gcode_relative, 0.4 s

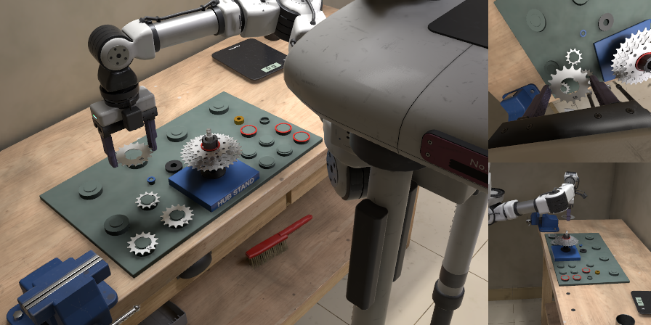R 660 166 176, 0 1 -100, -17 -99 -1, 75. Base. Camera -149 628 840, 57 -54 -62, -71 -70 -6

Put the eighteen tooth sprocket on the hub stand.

G91 G1 X-18.7 Y-90.2 Z5.2 A0.0 B0.0 C0.0 S55.6
